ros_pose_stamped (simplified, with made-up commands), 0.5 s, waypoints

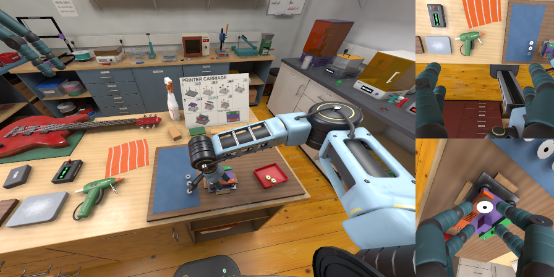R 396 -89 955, 17 -24 -96, 81 58 0, 29, tips 19 -23 131, 19 22 131, -19 22 131, -19 -22 131. L 476 304 1351, 0 0 -100, 0 -100 0, 112, tips 19 66 131, 19 -66 131, -19 -66 131, -19 66 131. Base. Head -10 45. Camera 134 -13 1445, 69 -12 -71, -17 -98 0
right_pose: {position: {x: 0.3958, y: -0.0894, z: 0.9554}, orientation: {x: 0.454, y: 0.879, z: -0.066, w: 0.132}}
right_gripper: {position: 0.0289}
right_thumb: {thumb_x: 0.0185, thumb_y: -0.0227, thumb_z: 0.1308}
right_index: {index_x: 0.0186, index_y: 0.0224, index_z: 0.1308}
right_middle: {middle_x: -0.0186, middle_y: 0.0219, middle_z: 0.1307}
right_ring: {ring_x: -0.0186, ring_y: -0.0222, ring_z: 0.1310}
left_pose: {position: {x: 0.4760, y: 0.3043, z: 1.3510}, orientation: {x: 1.000, y: 0.000, z: -0.001, w: 0.001}}
left_gripper: {position: 0.1117}
left_thumb: {thumb_x: 0.0186, thumb_y: 0.0661, thumb_z: 0.1310}
left_index: {index_x: 0.0186, index_y: -0.0661, index_z: 0.1310}
left_middle: {middle_x: -0.0186, middle_y: -0.0661, middle_z: 0.1310}
left_ring: {ring_x: -0.0186, ring_y: 0.0661, ring_z: 0.1310}
base: {forward: 0.0000, left: 0.0000, turn_left: 0.000}
head: {pan: -0.174, tilt: 0.787}

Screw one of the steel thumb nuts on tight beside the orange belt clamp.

right_pose: {position: {x: 0.4010, y: -0.0844, z: 0.9531}, orientation: {x: 0.247, y: 0.958, z: -0.037, w: 0.143}}
right_gripper: {position: 0.0290}
right_thumb: {thumb_x: 0.0185, thumb_y: -0.0230, thumb_z: 0.1307}
right_index: {index_x: 0.0186, index_y: 0.0222, index_z: 0.1308}
right_middle: {middle_x: -0.0186, middle_y: 0.0221, middle_z: 0.1308}
right_ring: {ring_x: -0.0186, ring_y: -0.0218, ring_z: 0.1309}
left_pose: {position: {x: 0.4761, y: 0.3041, z: 1.3510}, orientation: {x: 1.000, y: 0.000, z: -0.001, w: 0.001}}
base: {forward: 0.0000, left: -0.0002, turn_left: 0.001}
